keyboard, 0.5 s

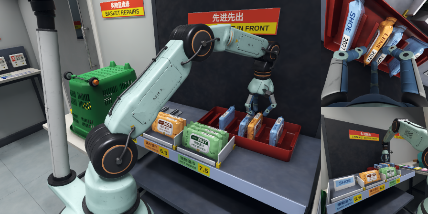R 378 426 793, 0 100 0, -78 0 62, 42, tips 0 -29 147, 24 15 146, -25 14 146. Base. Camera 556, -3 43 90, 100 8 0

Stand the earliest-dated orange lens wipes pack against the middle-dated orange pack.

> a7 f31 w4 k1 l2
